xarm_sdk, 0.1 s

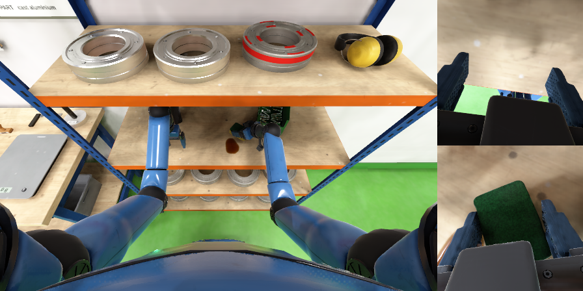R 680 -112 39, 59 48 -65, 64 -77 0, 72. L 568 215 63, 0 0 -100, 0 -100 0, 94. Camera 102 -1 749, 56 0 -83, 0 -100 0
right.set_servo_cartesian([680.1, -111.8, 38.6, 179.9, -49.3, 39.5])
right.set_gripper_position(652)
left.set_servo_cartesian([567.6, 215.4, 62.6, 180.0, 0.0, 0.0])
left.set_gripper_position(850)

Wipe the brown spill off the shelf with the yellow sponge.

right.set_servo_cartesian([673.4, -116.7, 25.2, 179.9, -49.3, 39.6])
right.set_gripper_position(447)
left.set_servo_cartesian([567.6, 215.7, 62.7, 180.0, 0.0, 0.0])
